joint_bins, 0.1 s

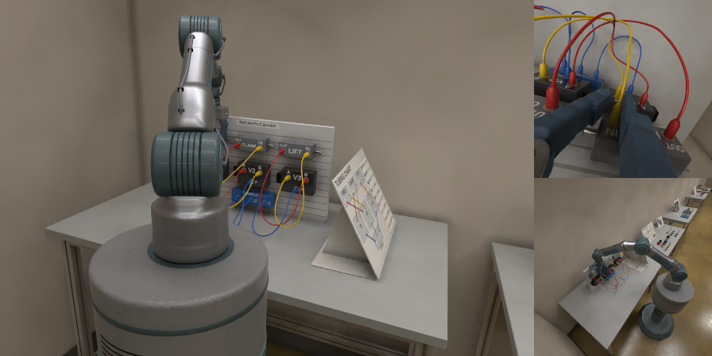R joints -31 49 65 -1 65 28, 628 363 250, 2 0 -100, -7 100 0, 19. Torso joints 254. Base. Camera -542 -455 593, 85 43 -31, 46 -89 3

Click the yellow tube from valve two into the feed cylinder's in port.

128 128 128 128 128 128 65 128 128 128 128
